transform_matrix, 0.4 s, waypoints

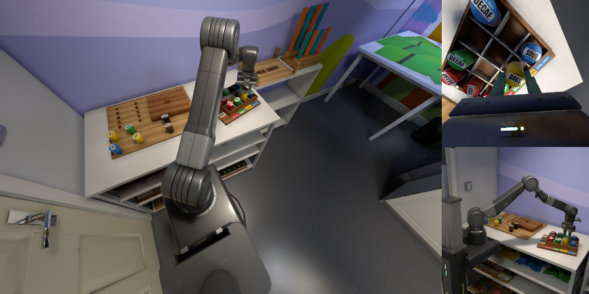R 515 -506 98, -1 0 -100, -55 -84 1, 40. Base. Camera -107 -33 720, 46 -22 -86, -44 -90 0
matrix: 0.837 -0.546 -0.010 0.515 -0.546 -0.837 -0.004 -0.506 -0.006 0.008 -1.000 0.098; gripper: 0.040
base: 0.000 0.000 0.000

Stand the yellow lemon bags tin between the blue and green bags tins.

matrix: 0.838 -0.546 -0.010 0.516 -0.546 -0.838 -0.003 -0.506 -0.007 0.008 -1.000 0.070; gripper: 0.058
